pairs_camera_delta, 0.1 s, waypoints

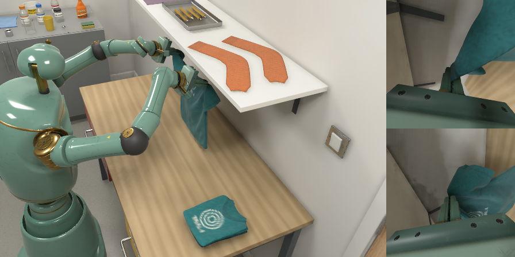R 44 -186 1403, 75 -1 66, -39 81 44, 2. L -77 -364 1643, 70 -5 71, -39 81 44, 3. Base. Camera 1142, 3 -78 -62

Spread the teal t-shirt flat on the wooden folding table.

R: position x=+32 y=-6 z=+13 rotation rx=+1.1 ry=+1.2 rz=-1.4 grip=-1 | L: position x=+33 y=-7 z=+13 rotation rx=+0.8 ry=+1.2 rz=-1.4 grip=-3 | base forward=+0 left=+1 turn_left=+0.0
